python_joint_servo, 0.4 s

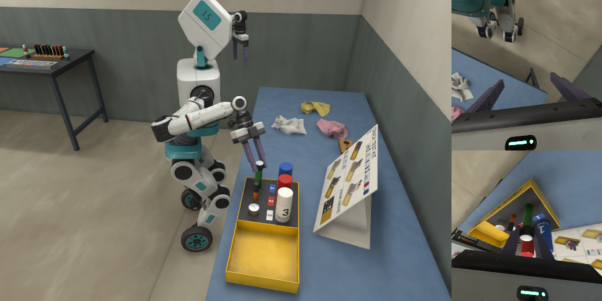R joints 84 125 -63 131 -105 92 67, 244 -608 152, 25 -50 -83, 89 46 0, 35. L joints 159 67 -120 111 -54 113 -118, 314 343 258, 0 0 -100, -31 95 0, 128. Torso joints 279. Base. Camera 13 -1537 888, 9 82 -57, 99 -12 -1
right.servo_j([1.465, 2.181, -1.108, 2.284, -1.831, 1.599, 1.173])
right.gripper.move(0.035)
left.servo_j([2.774, 1.175, -2.100, 1.935, -0.948, 1.977, -2.053])
left.gripper.move(0.128)
torso.move(0.279)
base.move(0.000, 0.000, 0.000)

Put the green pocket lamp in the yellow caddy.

right.servo_j([1.465, 2.183, -1.114, 2.284, -1.832, 1.593, 1.173])
right.gripper.move(0.026)
